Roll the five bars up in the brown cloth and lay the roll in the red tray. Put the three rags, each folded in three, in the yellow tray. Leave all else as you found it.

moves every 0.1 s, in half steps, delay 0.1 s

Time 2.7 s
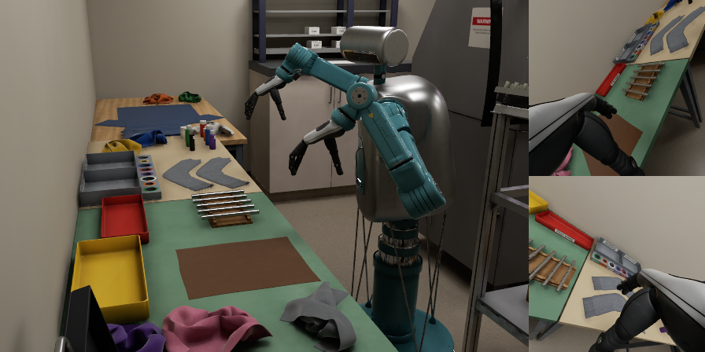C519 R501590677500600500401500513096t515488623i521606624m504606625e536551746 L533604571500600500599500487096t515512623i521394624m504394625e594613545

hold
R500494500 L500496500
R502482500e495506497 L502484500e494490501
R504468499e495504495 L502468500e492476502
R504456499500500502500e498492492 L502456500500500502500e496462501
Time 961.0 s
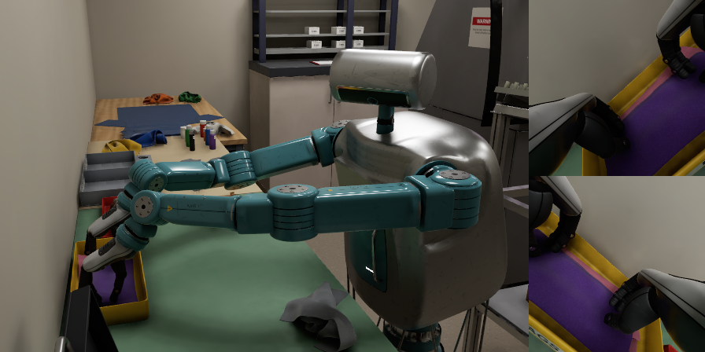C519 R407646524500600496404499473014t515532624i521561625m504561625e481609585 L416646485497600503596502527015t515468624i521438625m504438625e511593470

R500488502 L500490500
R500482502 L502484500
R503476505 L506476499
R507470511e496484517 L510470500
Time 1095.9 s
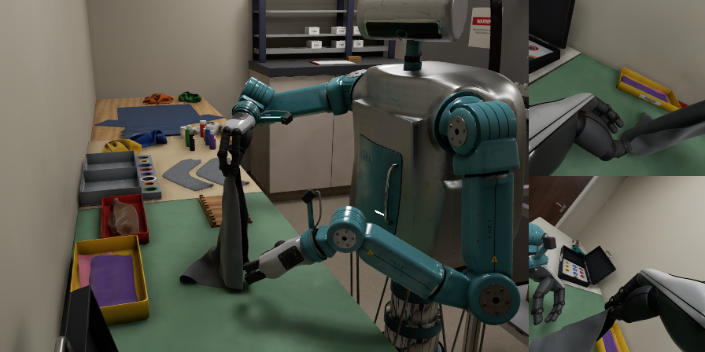C519 R481587514484591461465458416000t514543625i525549625m504548626e495575623 L495630493460547578574466558025t515473625i521433625m504433625e599630458

L490514525
L489514523
L491512521
L490512519
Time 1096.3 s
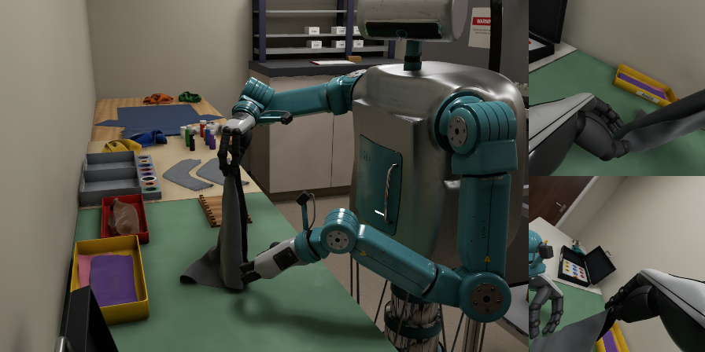C519 R481587514484591461465458416000t514543625i525549625m504548626e495575623 L492634498460547578574466558025t515473625i521433625m504433625e597631462

L490512517
L492510516
L493508514
L496506509
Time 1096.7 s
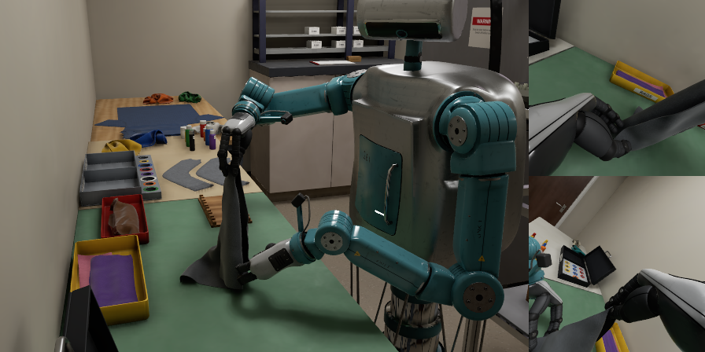C519 R481587514484591461465458416000t514543625i525549625m504548626e495575623 L490636502460547578574466558025t515473625i521433625m504433625e596632466

L497504505
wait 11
Lt500499500m500501500
Lt500494500i500504500m500505500
hold
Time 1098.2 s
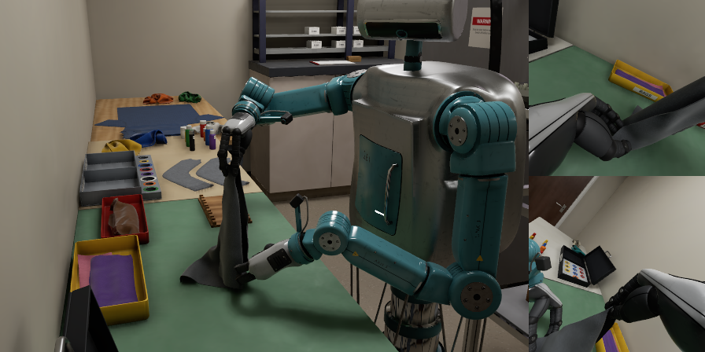C519 R481587514484591461465458416000t514543625i525549625m504548626e495575623 L490636502460547578574466558024t515473625i521433625m504434625e595632467

Lt500495500i500504500m500505500
Lt500495500i500505500m500505500
Lt500495500m500505500
Lt500495500i500505500m500505500
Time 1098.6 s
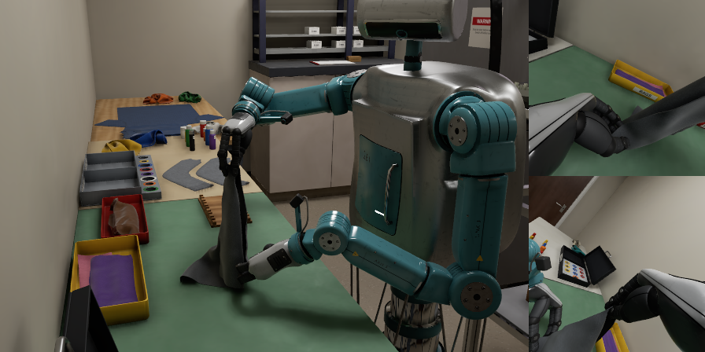C519 R481587514484591461465458416000t514543625i525549625m504548626e495575623 L490636502460547578574466558013t515466625i521438625m504440625e595632467

Lt500495500i500505500m500505500
Lt500495500i500505500m500505500
Lt500495500i500505500m500506500
Lt500494500i500505500m500506500
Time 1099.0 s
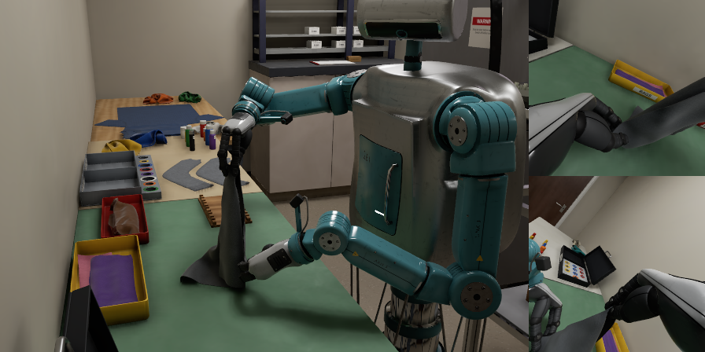C519 R481587514484591461465458416000t514543625i525549625m504548626e495575623 L490636502460547578574466558001t516461625i521444625m504446626e595632467

Lt500494500i500506500m500506500
Lt500493499i500507499m500505499
Lt500496498m500503498
Lt500485495i499511496m501506497
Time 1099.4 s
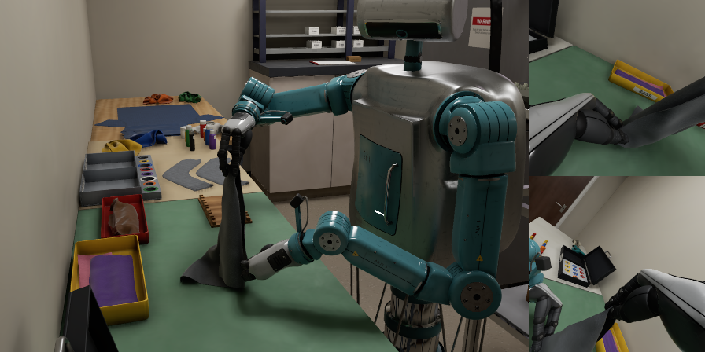C519 R481587514484591461465458416000t514543625i525549625m504548626e495575623 L490636502460547578574466558000t516460626i522446627m504451627e595632467

Lt501477492i498515494m501508496
Lt502471490i497516493m501508496
hold
Lt502471489
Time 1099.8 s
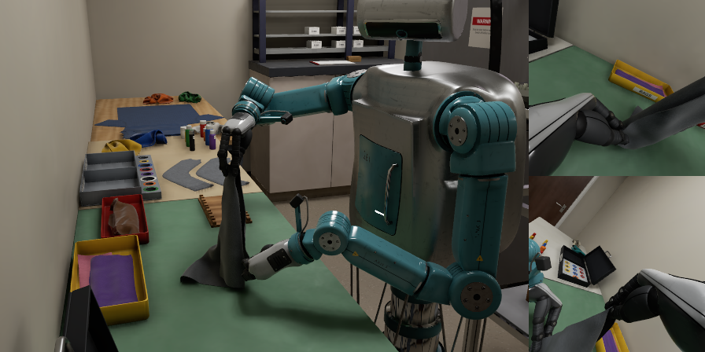C519 R481587514484591461465458416000t514543625i525549625m504548626e495575623 L490636502460547578574466558000t516461626i524450625m504454625e595632467

Li494510495
hold
hold
Li497512495
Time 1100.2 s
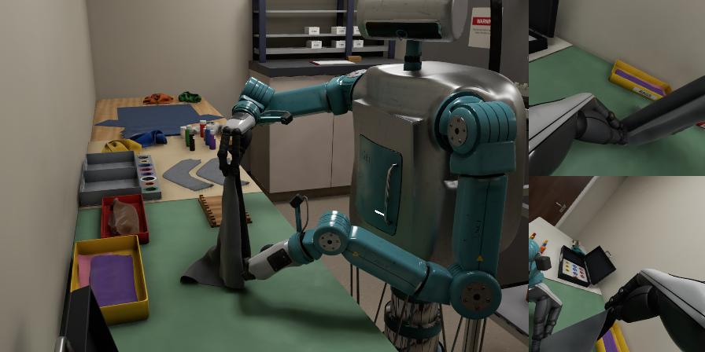C519 R481587514484591461465458416000t514543625i525549625m504548626e495575623 L490636503460547578574466558000t513460626i523453625m504453625e595632467

hold
Li498513494
hold
hold
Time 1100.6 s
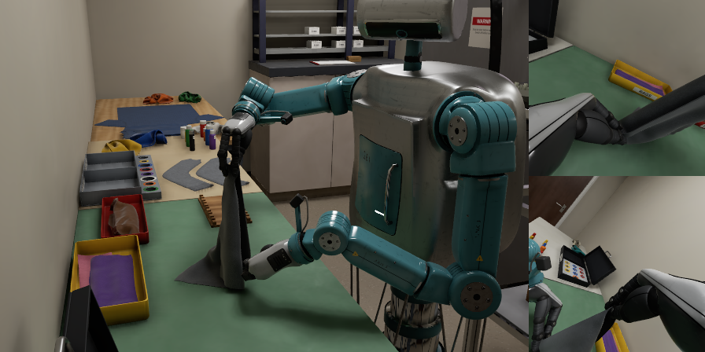C519 R481587514484591461465458416000t514543625i525549625m504548626e495575623 L490636502460547578574466558000t512459626i520451625m504453626e595632467

hold
hold
hold
hold
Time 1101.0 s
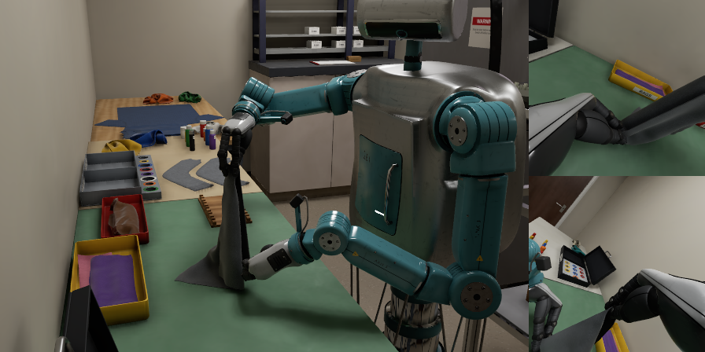C519 R481587514484591461465458416000t514543625i525549625m504548626e495575623 L490636502460547578574466558000t513459626i521451625m504452626e595632467

hold
hold
hold
hold
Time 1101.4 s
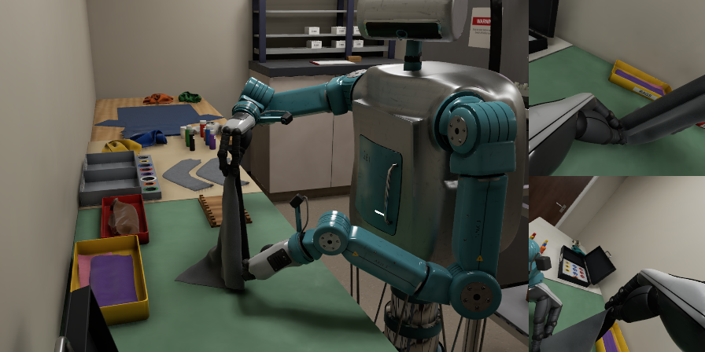C519 R481587514484591461465458416000t514543625i525549625m504548626e495575623 L490636502460547578574466558000t513459626i521451625m504452626e595632467

hold
hold
hold
hold
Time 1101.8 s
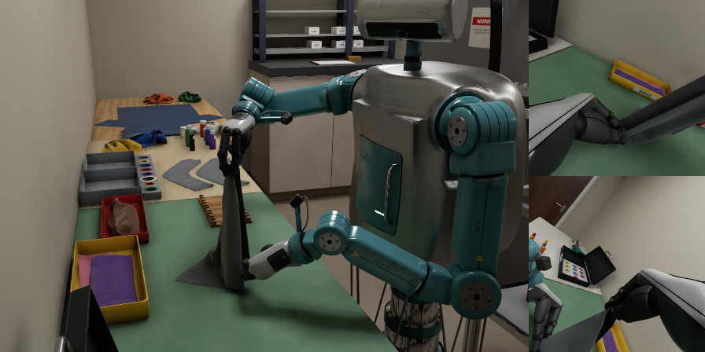C519 R481587514484591461465458416000t514543625i525549625m504548626e495575623 L490636502460547578574466558000t513459626i521451625m504452626e595632467

hold
hold
hold
hold
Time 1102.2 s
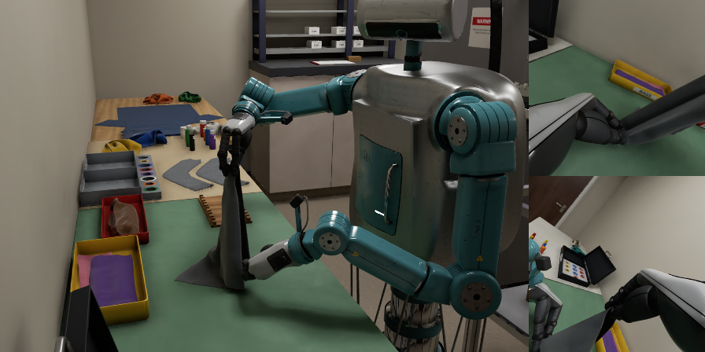C519 R481587514484591461465458416000t514543625i525549625m504548626e495575623 L490636502460547578574466558000t513459626i521451625m504452626e595632467

hold
hold
hold
hold
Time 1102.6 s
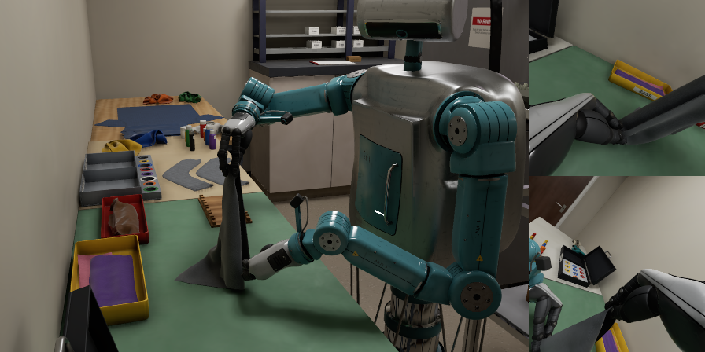C519 R481587514484591461465458416000t514543625i525549625m504548626e495575623 L490636502460547578574466558000t513459626i521451625m504452626e595632467

hold
hold
hold
R498500500 L500496498
R497498503500502500500 L499492496
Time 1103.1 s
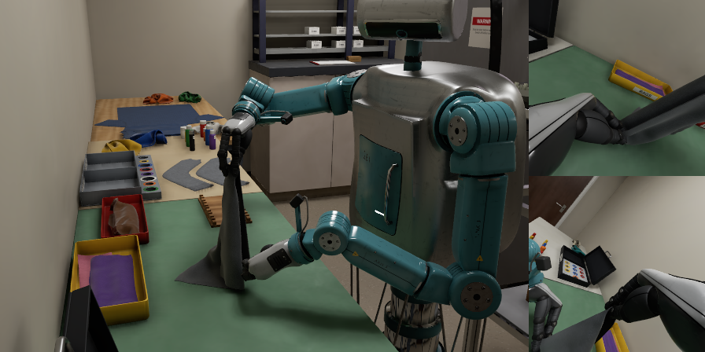C519 R481587514484591461465458416000t514543625i525549625m504548626e495575623 L490636502460547578574466558000t513459626i521451625m504452626e595632467

R492494508500504500500 L494484491496502501500
R488492511500508498500 L488474486490504500500
R481488515497516497500 L483464481482506502500
R476486520497522497500 L481460482475508506500
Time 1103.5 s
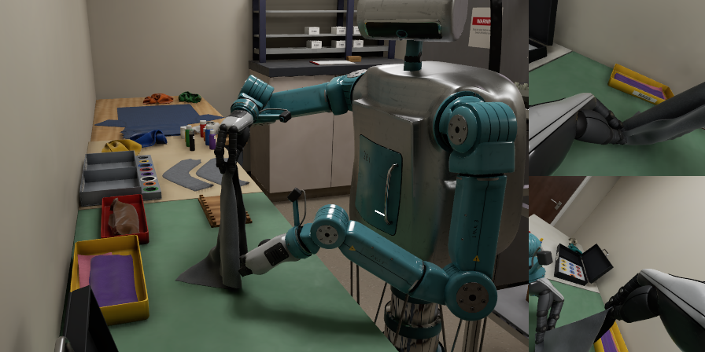C519 R479585516483591461461458418000t514543625i525549625m504548626e495574623 L488632500461551577575470558000t513459626i521451625m504452626e592631465

R475486523499526496500 L477458483469508507500
R475486523499528494500 L477458483466510506500
R473486523497528495500 L478456485468510506500
R474490521497526497500e499490504 L478456485468510506500
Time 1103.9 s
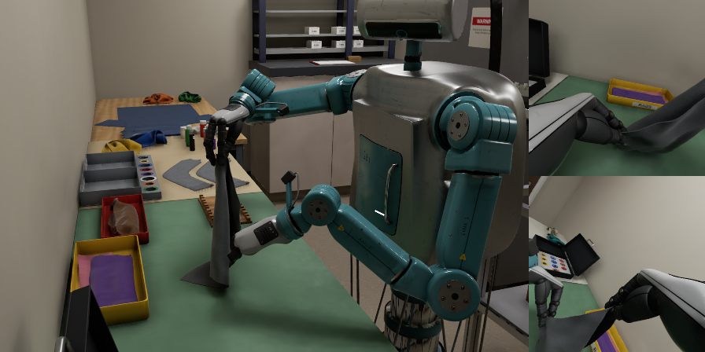C519 R473582520479591463444458428000t515543625i525549625m504548626e496574625 L484624496463566566580487558000t512459626i521451625m504452626e582628459

R474492521497524497500 L478454485470510505500
R474492521499522496500 L480452484471508507500
R476492518499522496500 L480452484471508507500
R476492518497522497500 L482452484472510505500
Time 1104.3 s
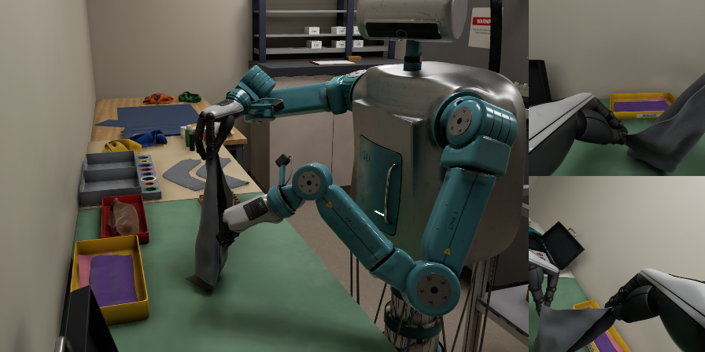C519 R467580525476591466431459440000t515543625i525549625m504548626e496572625 L479614492464577552584503554000t512459626i521451625m504452626e571624454

R478494518497522497500 L482452484472510505500
R478494518500520498500 L482450486473508507500
R480494513500518498500 L483450490475508506500
R484494510499516496500 L486450491476506504500
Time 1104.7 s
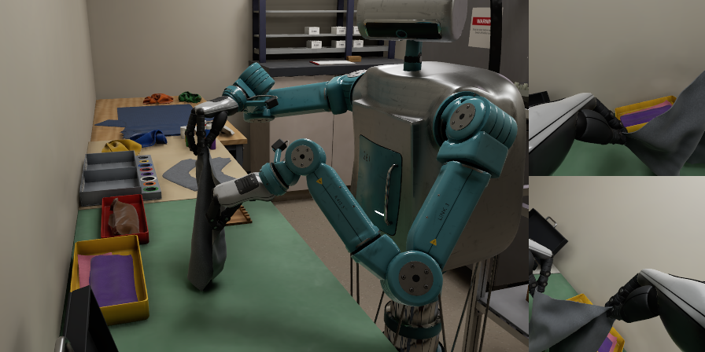C519 R462579529473591468422460452000t515543625i525549625m504548626e495572625 L475604488463585538587517546000t512459626i521451625m504452626e561617450

R487496507499516496500 L488448495478506503500
R489496507498514499500 L489448496479506505500
R489496507498514499500 L490448494479508505500
R489496507500514498500 L490446494478508503500
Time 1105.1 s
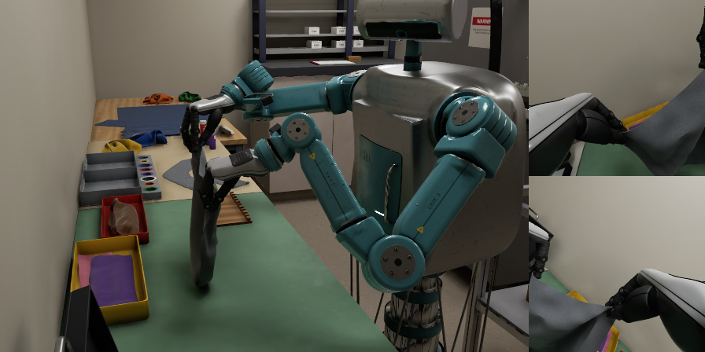C519 R460578531471591470416461461000t515543625i525549625m504548626e495571623 L473593486462589525588527539000t512459626i521451625m504452626e552609448

R489494505500514498500 L490448494480506503500e466454488
R489494505500514498500 L489448496481506505500
R489496505500512498500 L490452494481506505500
R491498504500510498500 L491458496482506502500
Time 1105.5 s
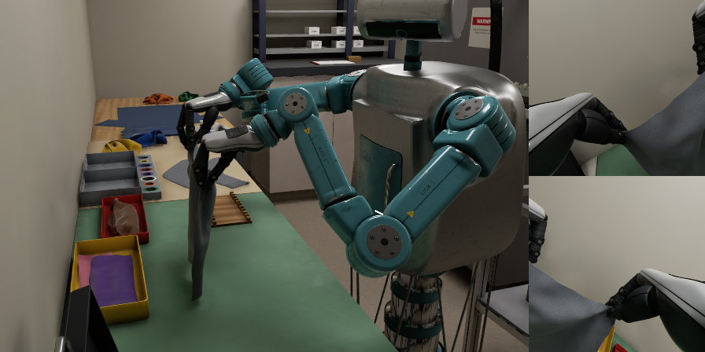C519 R457577532470591473412462471000t515543625i525549625m504548626e494571621 L470582485460591513589535529000t512458626i521451625m504451626e545600446

R495498503500508498500 L493472498488504503500
R497498503 L498484499494502501500
R498498500500502500500 L500494500
R500500500
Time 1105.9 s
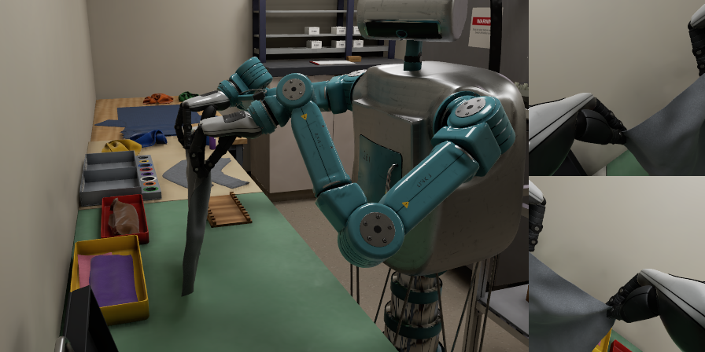C519 R456576533469592474411463475000t515543625i525549625m504548626e493570620 L469576484459591507589538525000t512458626i521451625m504451626e541594445

L500500500
hold
hold
hold
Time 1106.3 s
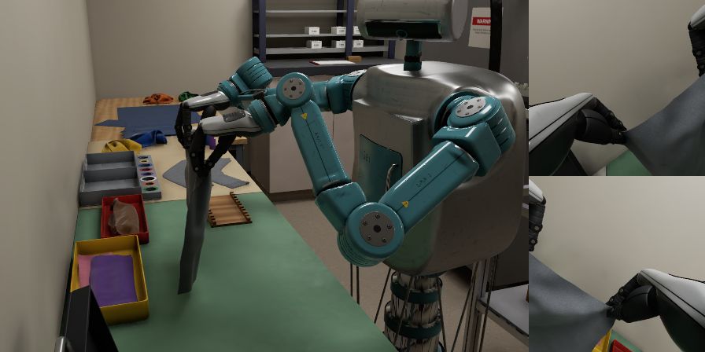C519 R456577532469591474411463475000t515543625i525549625m504548626e493570619 L469576484460591507589538525000t512458626i521451625m504451626e541594446

hold
hold
hold
hold
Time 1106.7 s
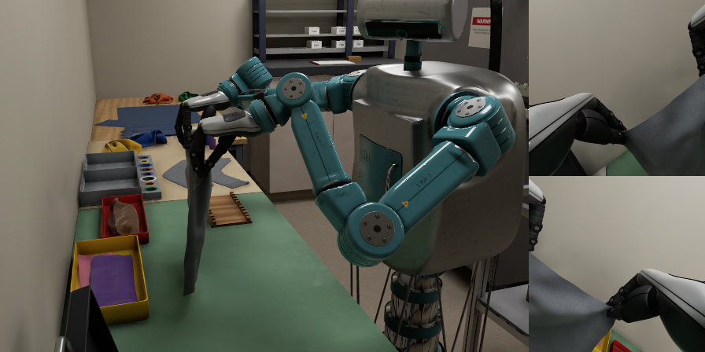C519 R456577532469591474411463475000t515543625i525549625m504548626e493570619 L469576484459591507589538525000t512458626i521451625m504451626e541594446

hold
hold
hold
hold
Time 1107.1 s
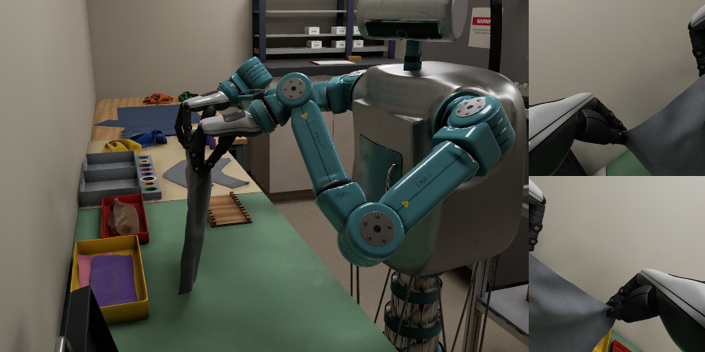C519 R456577532469591474411463475000t515543625i525549625m504548626e493570619 L469576484460591507589538525000t512458626i521451625m504451626e541594446

hold
hold
hold
hold
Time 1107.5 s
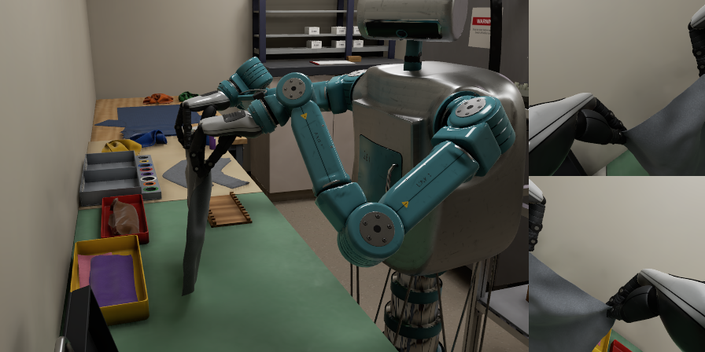C519 R456577532469591474411463475000t515543625i525549625m504548626e493570619 L469576484460591507589538525000t512458626i521451625m504451626e541594446

hold
hold
hold
hold
hold
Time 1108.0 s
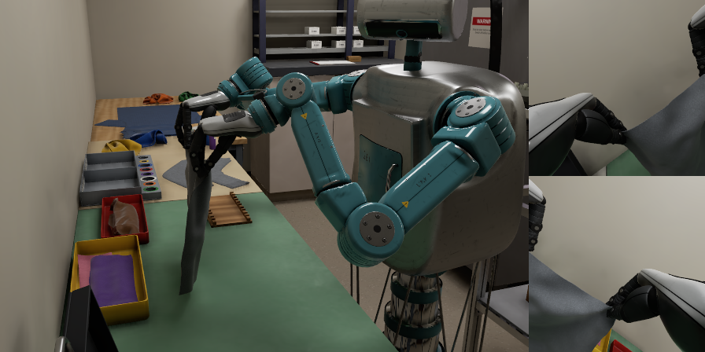C519 R456577532469591474411463475000t515543625i525549625m504548626e493570619 L469576484460591507589538525000t512458626i521451625m504451626e541594446

hold
hold
hold
hold
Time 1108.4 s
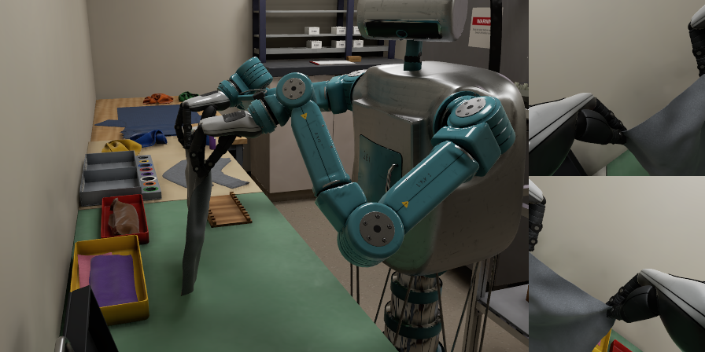C519 R456577532469591474411463475000t515543625i525549625m504548626e493570619 L469576484460591507589538525000t512458626i521451625m504451626e541594446

hold
R496498501 L496500501
R490498500 L492498500
R477494499 L481494498
R468492497 L470490497
R460490497 L464490496
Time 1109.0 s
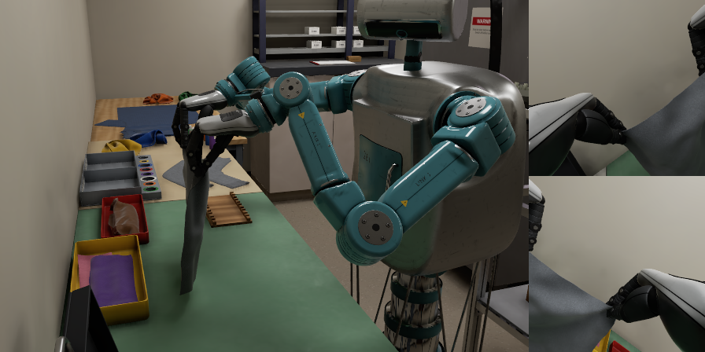C519 R454576533469592474411463475000t515543625i525549625m504548626e493570619 L467576484460591507589538525000t512458626i521451625m504451626e540593446

R454490499 L460490497
R452490499 L458488498
R450490498e496488493 L458490496
R450494496 L456494496
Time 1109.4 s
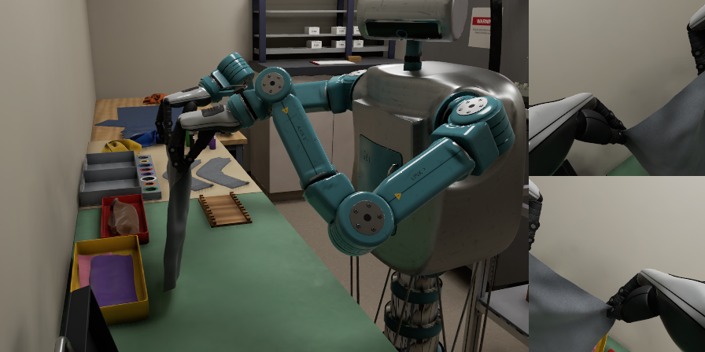C519 R444574532470592474410463475000t515543625i525549625m504548626e492569617 L459574483460591507589537525000t512458626i521451625m504451626e537590448

R448498496 L454498497
R445502495 L450500496
R443500495 L450502496e486474501
R443502495 L450502496e488466495
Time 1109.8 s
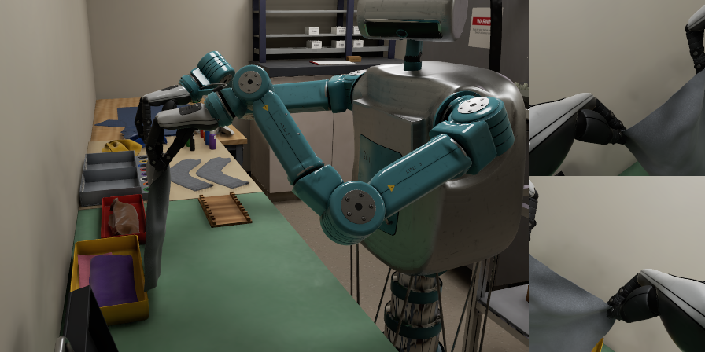C519 R433573531470592474410463475000t515543625i525549625m504548626e491567614 L449573482460591507589537525000t512458626i521451625m504451626e534586451

R443502495 L449500494e488470503
R445502495 L450500496
R445502495 L450502496
R445502495 L450502498
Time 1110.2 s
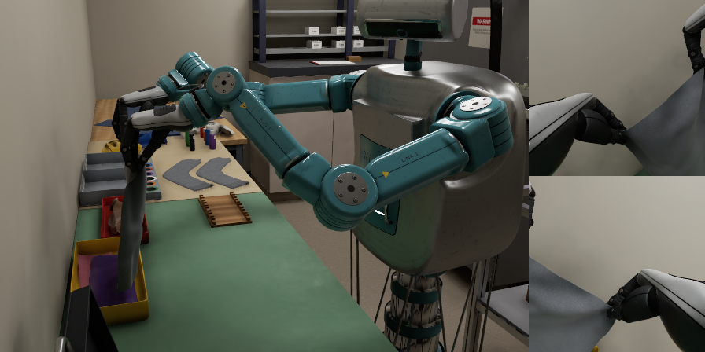C519 R420574530470592474410463475000t515543625i525549625m504548626e490566609 L438573481460591507589537525000t512458626i521451625m504451626e531580452

R447504494 L454504497
R453506495 L458504496
R460506495 L462506495
R466508496 L468506495
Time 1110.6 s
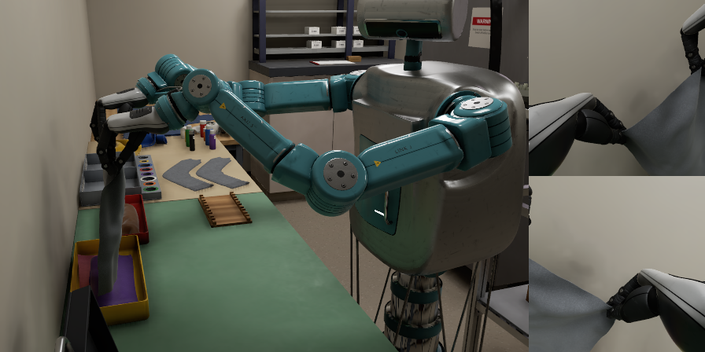C519 R409575529470592474410463475000t515543625i525549625m504548626e489564601 L427574481460591507590537525000t512458626i521451625m504451626e527575457

R470510495 L475510498
R472510496 L477510497
R474510496 L477510497
R474510496 L477510497
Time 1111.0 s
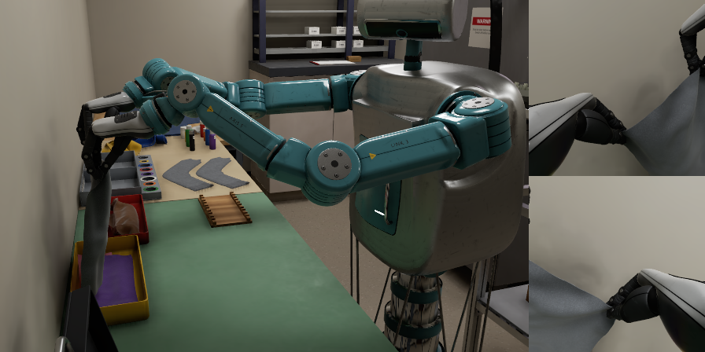C519 R402577528470592474411463475000t515543625i525549625m504548626e489563595 L421576480460591507589537525000t512458626i521451625m504451626e526572461

R474510496 L479510497
R476510495 L479510497
R479508497 L483508496
R485506499 L487506499
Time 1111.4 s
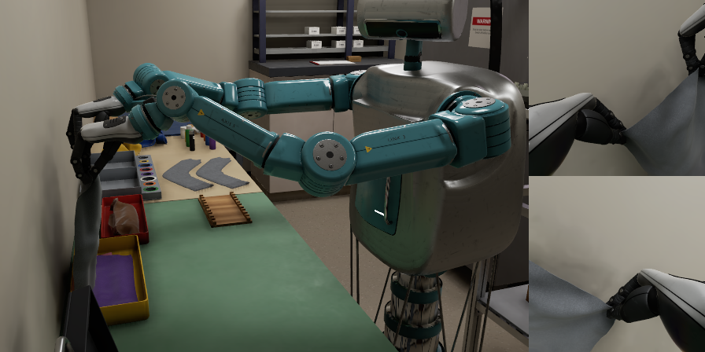C519 R397579527470592474411463475000t515543625i525549625m504548626e489561589 L416578479460591507589537525000t512458626i521451625m504451626e524569465

R494502499 L494502499
R498502500
L500500500
hold
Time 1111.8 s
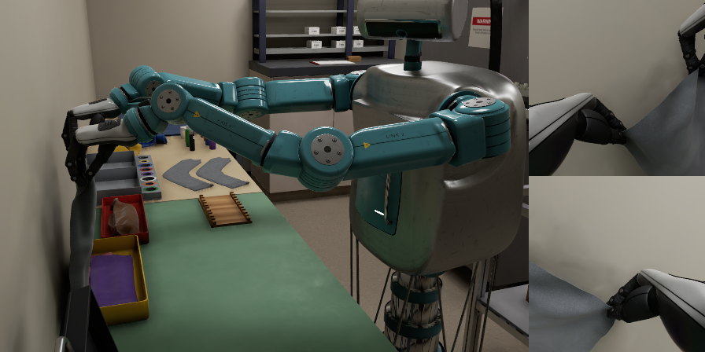C519 R395580527469591474411463475000t515543625i525549625m504548626e489560587 L415579479460591507589538525000t512458626i521451625m504451626e524567466

hold
hold
hold
hold
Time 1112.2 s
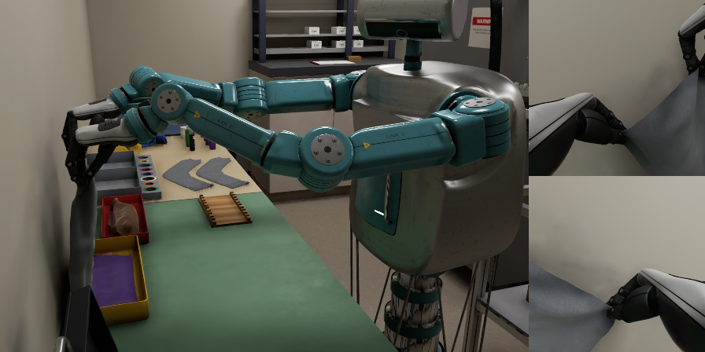C519 R395580526469591474411463475000t515543625i525549625m504548626e489561587 L415579479460591507589538525000t512458626i521451625m504451626e524567466

hold
hold
hold
hold
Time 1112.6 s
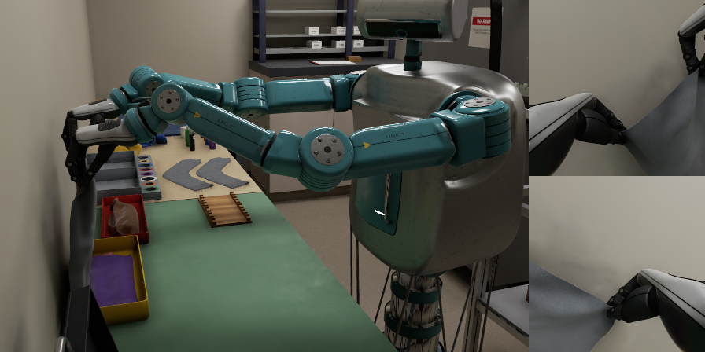C519 R395580526469591474411463475000t515543625i525549625m504548626e489561587 L415579479460591507589538525000t512458626i521451625m504451626e524567466

hold
hold
hold
hold
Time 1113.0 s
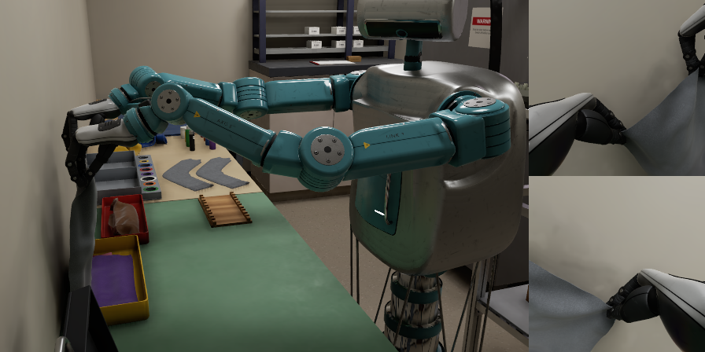C519 R395580527469592474411463475000t515543625i525549625m504548626e489561587 L415579479460591507589538525000t512458626i521451625m504451626e524567466

hold
hold
hold
hold
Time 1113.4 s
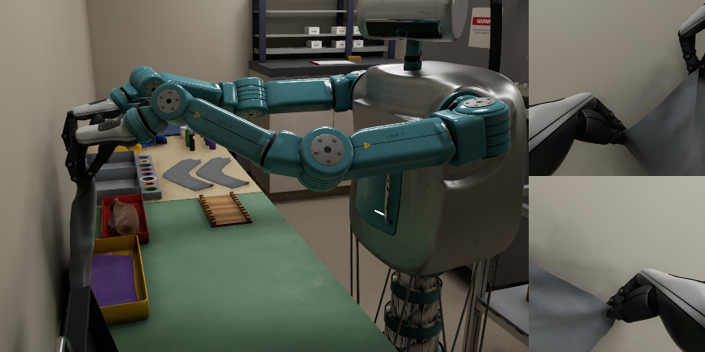C519 R395580527469591474411463475000t515543625i525549625m504548626e489561587 L415579479460591507589538525000t512458626i521451625m504451626e524567466

hold
hold
hold
hold
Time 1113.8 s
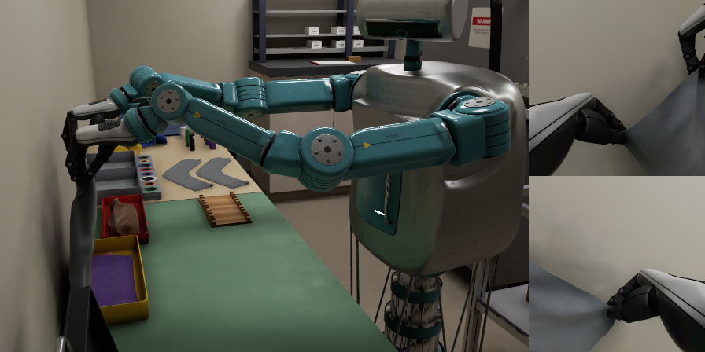C519 R395580527469591474411463475000t515543625i525549625m504548626e489561587 L415579479460591507589538525000t512458626i521451625m504451626e524567466

hold
hold
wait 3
L500502500
R500504500 L498506500
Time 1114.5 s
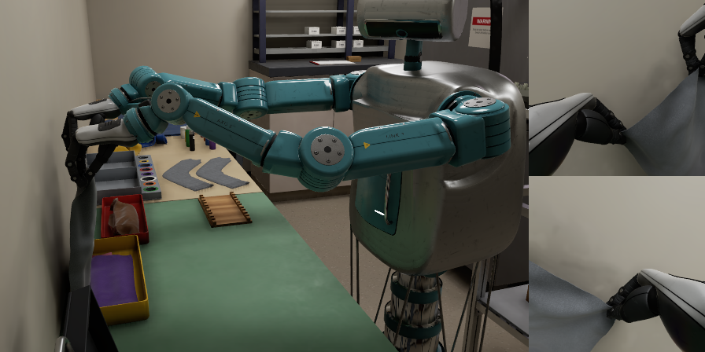C519 R395580527469591474411463475000t515543625i525549625m504548626e489561587 L415579479460591507589538525000t512458626i521451625m504451626e524567466

R500510500 L498510500
R500514500 L500516500
R502516501 L500520500
R504518501 L502520500
